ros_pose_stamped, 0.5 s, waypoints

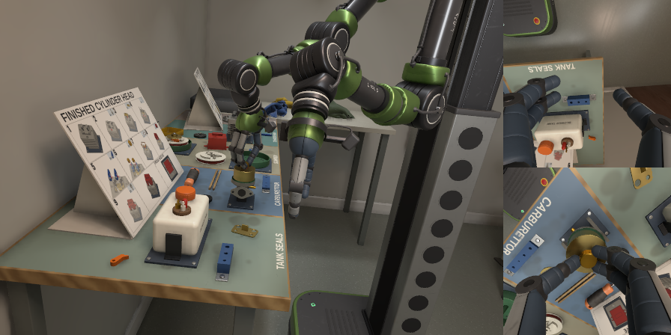R 479 168 119, 4 5 -100, 61 79 6, 12, tips 0 -16 144, 12 14 146, -12 13 145. L 371 502 176, 0 0 -100, 17 99 0, 68, tips 0 43 145, 12 -42 147, -12 -42 147. Base. Camera 443 1056 426, 2 -94 -34, -99 -5 9
right_pose: {position: {x: 0.4794, y: 0.1684, z: 0.1188}, orientation: {x: 0.325, y: 0.945, z: 0.030, w: 0.012}}
right_gripper: {position: 0.0121}
right_thumb: {thumb_x: 0.0000, thumb_y: -0.0158, thumb_z: 0.1438}
right_index: {index_x: 0.0115, index_y: 0.0141, index_z: 0.1457}
right_middle: {middle_x: -0.0115, middle_y: 0.0128, middle_z: 0.1452}
left_pose: {position: {x: 0.3705, y: 0.5021, z: 0.1764}, orientation: {x: -0.086, y: -0.996, z: -0.002, w: 0.000}}
left_gripper: {position: 0.0684}
left_thumb: {thumb_x: 0.0000, thumb_y: 0.0432, thumb_z: 0.1454}
left_index: {index_x: 0.0115, index_y: -0.0424, index_z: 0.1468}
left_middle: {middle_x: -0.0115, middle_y: -0.0422, middle_z: 0.1467}
base: {forward: 0.0000, left: 0.0000, turn_left: 0.000}

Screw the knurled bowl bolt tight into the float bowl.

right_pose: {position: {x: 0.4788, y: 0.1721, z: 0.1188}, orientation: {x: 0.686, y: 0.727, z: 0.026, w: 0.023}}
right_gripper: {position: 0.0000}
right_thumb: {thumb_x: 0.0000, thumb_y: 0.0058, thumb_z: 0.1343}
right_index: {index_x: 0.0115, index_y: -0.0004, index_z: 0.1397}
right_middle: {middle_x: -0.0115, middle_y: 0.0003, middle_z: 0.1402}
left_pose: {position: {x: 0.3707, y: 0.5020, z: 0.1764}, orientation: {x: -0.086, y: -0.996, z: -0.002, w: 0.000}}
left_gripper: {position: 0.0688}
left_thumb: {thumb_x: 0.0000, thumb_y: 0.0434, thumb_z: 0.1454}
left_index: {index_x: 0.0115, index_y: -0.0427, index_z: 0.1468}
left_middle: {middle_x: -0.0115, middle_y: -0.0426, middle_z: 0.1467}
base: {forward: 0.0000, left: -0.0002, turn_left: 0.000}
